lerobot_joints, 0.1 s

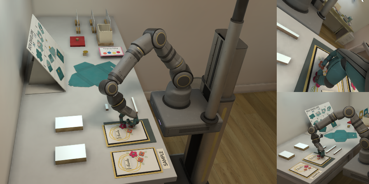R joints 6 32 39 97 6 77 -129, 359 199 12, 8 -3 -100, -92 38 -8, 7, tips 14 25 91, 15 53 91, 6 37 62. Torso joints 503. Base. Camera 587 1155 900, -22 -79 -58, -97 21 7
{"j1.pos": 6.0, "j2.pos": 32.0, "j3.pos": 38.5, "j4.pos": 96.5, "j5.pos": 6.4, "j6.pos": 77.5, "j7.pos": -128.7, "grip.pos": 9, "thumb_x.pos": 14.3, "thumb_y.pos": 25.3, "thumb_z.pos": 90.9, "index_x.pos": 14.9, "index_y.pos": 53.1, "index_z.pos": 90.6, "middle_x.pos": 5.6, "middle_y.pos": 36.7, "middle_z.pos": 61.9, "t1.pos": 503.3, "forward.pos": 0.0, "left.pos": 0.0, "turn_left.pos": 0.0}

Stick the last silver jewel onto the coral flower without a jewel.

{"j1.pos": 7.1, "j2.pos": 29.7, "j3.pos": 39.5, "j4.pos": 93.7, "j5.pos": 7.7, "j6.pos": 82.7, "j7.pos": -128.2, "grip.pos": 34, "thumb_x.pos": 13.3, "thumb_y.pos": 13.3, "thumb_z.pos": 91.9, "index_x.pos": 12.8, "index_y.pos": 73.1, "index_z.pos": 91.6, "middle_x.pos": 5.6, "middle_y.pos": 36.8, "middle_z.pos": 61.4, "t1.pos": 503.2, "forward.pos": 0.0, "left.pos": 0.0, "turn_left.pos": 0.0}
